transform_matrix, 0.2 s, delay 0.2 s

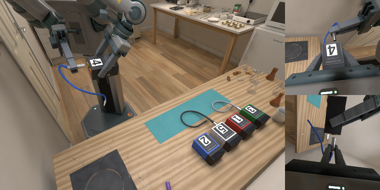R 464 231 366, 64 61 -46, 27 38 89, 17. L 410 306 347, 21 -61 -76, -73 -62 29, 75. Camera 889 624 672, -72 -20 -67, -24 97 -4
right matrix: -0.718 0.266 0.643 0.464 0.691 0.381 0.614 0.231 -0.081 0.885 -0.458 0.366; gripper: 0.017
left matrix: 0.650 -0.729 0.213 0.410 -0.495 -0.620 -0.609 0.306 0.576 0.290 -0.764 0.347; gripper: 0.075

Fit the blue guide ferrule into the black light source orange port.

right matrix: -0.718 0.264 0.643 0.486 0.691 0.379 0.616 0.252 -0.081 0.887 -0.455 0.357; gripper: 0.000
left matrix: 0.651 -0.729 0.213 0.410 -0.495 -0.620 -0.609 0.307 0.575 0.291 -0.764 0.348; gripper: 0.065
